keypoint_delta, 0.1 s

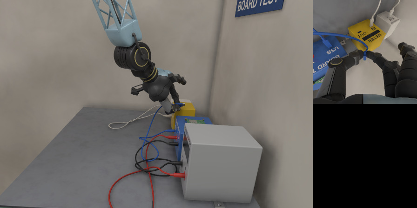R 91 250 847, 56 64 52, 0 -63 78, 3, tips 0 -14 175, 30 97 175, 0 12 177, -30 97 175. Camera 378, 2 29 96, 100 -7 0

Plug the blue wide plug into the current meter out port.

R474502499513487502514491494t500511495i500498501m500483493r500498501
